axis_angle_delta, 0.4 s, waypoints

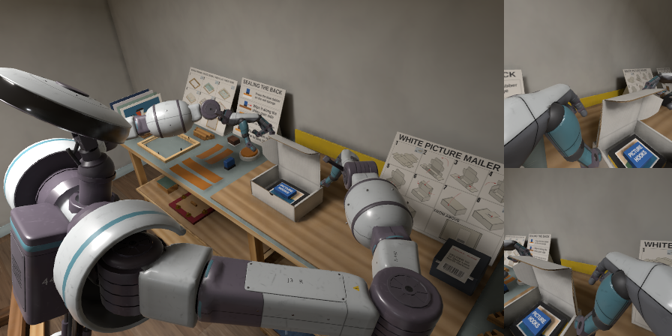R 805 -102 191, 3 62 -78, 95 22 21, 49, tips 22 10 152, 21 105 154, 9 54 93. L 807 242 191, 2 -63 -77, -94 24 -23, 50, tips 21 -10 153, 21 -106 154, 8 -54 93. Base. Camera -41 -705 938, 52 64 -57, 73 -68 -9

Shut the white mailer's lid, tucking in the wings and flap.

right position: 1.3 0.5 1.0; rotation: -0.03 -0.61 0.79 18.0; gripper: 6.8; thumb: -0.1 -1.2 0.1; index: 0.0 1.3 0.1; middle: 0.0 0.0 0.0
left position: 1.2 -0.5 1.0; rotation: 0.03 -0.61 -0.80 18.3; gripper: 6.8; thumb: 0.0 1.2 0.1; index: 0.0 -1.2 0.1; middle: 0.0 0.0 -0.1
base: 0.0 0.0 0.0
